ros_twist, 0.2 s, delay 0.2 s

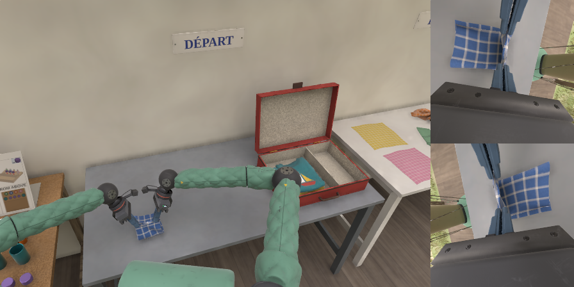R 718 -81 87, -18 44 -88, 97 -4 -22, 3. L 723 4 88, -26 -39 -88, -96 14 22, 2. Base. Camera -153 28 1192, 71 -33 -62, -41 -91 1

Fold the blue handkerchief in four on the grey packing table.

right_twist: {linear: {x: 0.099, y: -0.005, z: -0.023}, angular: {x: 0.01, y: 0.22, z: 0.04}}
right_gripper: {position: 0.000}
left_twist: {linear: {x: 0.093, y: -0.003, z: -0.029}, angular: {x: 0.04, y: 0.21, z: -0.04}}
left_gripper: {position: 0.000}
cmd_vel: {linear: {x: 0.000, y: 0.000}, angular: {z: 0.00}}
